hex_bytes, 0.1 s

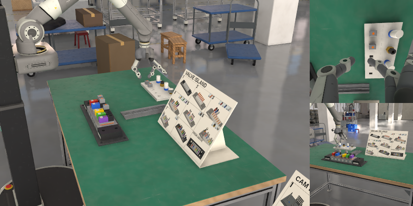R -61 702 1891, -1 100 -1, 96 1 29, 36, tips 0 -30 175, 30 125 157, 0 29 178, -30 125 157. Base. Camera 809, 0 42 91, 100 0 0

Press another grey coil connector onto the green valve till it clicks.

85A8938437FD8057B6C39800800800800800800800800800800800800800800800
